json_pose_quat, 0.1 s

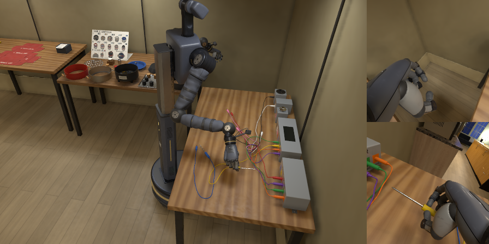R 92 -675 913, 18 -29 -94, -51 -84 16, 3, tips 17 33 107, 18 57 108, 6 45 63, -10 43 57, -22 42 51. L 440 350 1024, 14 -31 -94, -91 -42 0, 12, tips 17 -27 107, 17 -66 108, 6 -44 74, -10 -40 66, -21 -39 60. Base. Camera -518 -1590 2032, 25 76 -60, 95 -32 -1
{"right": {"position": [0.092, -0.675, 0.913], "rotation": [0.118, 0.952, -0.254, 0.127], "gripper": 0.003, "thumb": [0.017, 0.033, 0.107], "index": [0.018, 0.057, 0.108], "middle": [0.006, 0.045, 0.063], "ring": [-0.010, 0.043, 0.057], "little": [-0.022, 0.042, 0.051]}, "left": {"position": [0.440, 0.350, 1.024], "rotation": [0.095, 0.831, -0.528, 0.146], "gripper": 0.012, "thumb": [0.017, -0.027, 0.107], "index": [0.017, -0.066, 0.108], "middle": [0.006, -0.044, 0.074], "ring": [-0.010, -0.040, 0.066], "little": [-0.021, -0.039, 0.060]}, "base": [0.000, 0.000, 0.000]}

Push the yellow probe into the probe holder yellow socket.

{"right": {"position": [0.082, -0.674, 0.894], "rotation": [0.059, 0.951, -0.257, 0.158], "gripper": 0.000, "thumb": [0.017, 0.036, 0.105], "index": [0.019, 0.052, 0.105], "middle": [0.006, 0.045, 0.064], "ring": [-0.011, 0.043, 0.057], "little": [-0.021, 0.042, 0.051]}, "left": {"position": [0.441, 0.350, 1.024], "rotation": [0.095, 0.831, -0.528, 0.145], "middle": [0.007, -0.044, 0.074]}, "base": [0.000, 0.000, 0.001]}
